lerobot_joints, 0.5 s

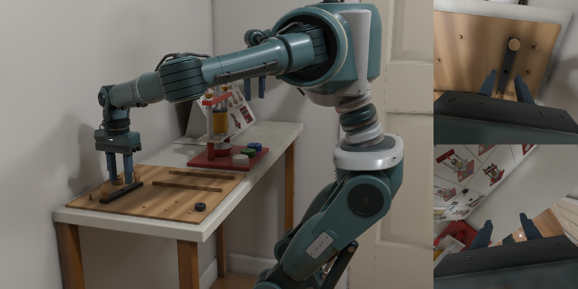R joints 107 85 -110 122 -90 87 -114, 349 -370 152, 0 0 -100, -48 -88 0, 59. L joints 78 54 -93 86 -96 78 -64, 499 325 52, 0 0 -100, 99 -13 0, 39. Torso joints 354. Base. Camera -170 1353 455, 35 -90 -26, -93 -36 -3
{"right_j1.pos": 107.2, "right_j2.pos": 84.7, "right_j3.pos": -109.9, "right_j4.pos": 122.3, "right_j5.pos": -90.3, "right_j6.pos": 86.7, "right_j7.pos": -113.9, "right_grip.pos": 54, "left_j1.pos": 78.2, "left_j2.pos": 54.1, "left_j3.pos": -92.7, "left_j4.pos": 86.5, "left_j5.pos": -96.3, "left_j6.pos": 77.5, "left_j7.pos": -64.4, "left_grip.pos": 36, "t1.pos": 354.1, "forward.pos": 0.0, "left.pos": 0.0, "turn_left.pos": 0.0}

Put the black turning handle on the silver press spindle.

{"right_j1.pos": 107.2, "right_j2.pos": 84.6, "right_j3.pos": -109.9, "right_j4.pos": 122.3, "right_j5.pos": -90.3, "right_j6.pos": 86.7, "right_j7.pos": -113.9, "right_grip.pos": 54, "left_j1.pos": 77.6, "left_j2.pos": 54.0, "left_j3.pos": -92.8, "left_j4.pos": 86.2, "left_j5.pos": -96.6, "left_j6.pos": 76.6, "left_j7.pos": -64.6, "left_grip.pos": 36, "t1.pos": 354.1, "forward.pos": 0.0, "left.pos": 0.1, "turn_left.pos": 0.0}
